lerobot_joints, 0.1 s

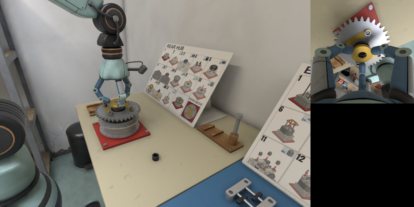R joints -2 -20 127 0 61 155, 273 10 111, 0 0 -100, -89 -45 0, 45, tips 0 -31 135, 27 15 133, -26 15 133. Torso joints 126. Base. Camera 108 -483 345, 49 76 -42, 84 -54 1
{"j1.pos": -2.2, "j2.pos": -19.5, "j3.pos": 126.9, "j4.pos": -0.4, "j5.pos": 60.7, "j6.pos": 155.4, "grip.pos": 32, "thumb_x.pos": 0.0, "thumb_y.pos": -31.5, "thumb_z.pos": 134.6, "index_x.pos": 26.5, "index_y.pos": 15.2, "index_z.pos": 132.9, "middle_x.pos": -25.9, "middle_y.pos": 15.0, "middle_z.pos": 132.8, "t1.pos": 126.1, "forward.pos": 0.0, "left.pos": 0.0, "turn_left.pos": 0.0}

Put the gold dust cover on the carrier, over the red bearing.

{"j1.pos": -2.3, "j2.pos": -18.9, "j3.pos": 126.5, "j4.pos": -0.5, "j5.pos": 61.0, "j6.pos": 155.5, "grip.pos": 22, "thumb_x.pos": 0.0, "thumb_y.pos": -25.9, "thumb_z.pos": 132.6, "index_x.pos": 20.8, "index_y.pos": 11.6, "index_z.pos": 130.0, "middle_x.pos": -21.0, "middle_y.pos": 11.7, "middle_z.pos": 129.8, "t1.pos": 126.1, "forward.pos": 0.2, "left.pos": -0.1, "turn_left.pos": 0.0}
